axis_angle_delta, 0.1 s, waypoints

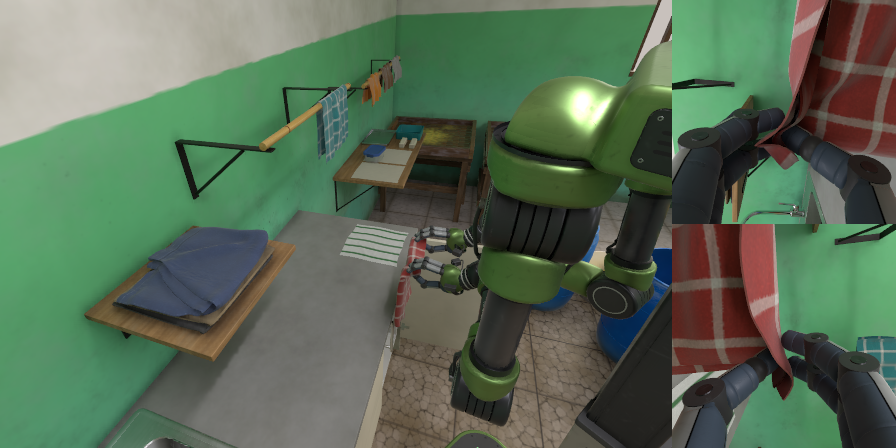R 523 -87 1141, 74 67 -6, 5 3 100, 0, tips 0 -8 147, 12 7 148, -12 8 148. L 430 46 1142, 88 47 -5, -4 -3 -100, 0, tips 0 5 142, 12 -8 145, -12 -7 144. Base. Camera -87 647 1838, 69 -46 -56, -58 -81 -5

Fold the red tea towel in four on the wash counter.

right position: 0.2 0.1 -3.1; rotation: -0.69 0.64 0.35 1.9; thumb: 0.0 1.4 -0.6; index: 0.0 -1.2 -0.5; middle: 0.0 -1.2 -0.5
left position: 0.2 0.1 -3.1; rotation: -0.31 0.82 0.49 2.3; thumb: 0.0 -1.3 -0.7; index: 0.0 1.2 -0.6; middle: 0.0 1.1 -0.5
base: 0.0 -0.1 0.0
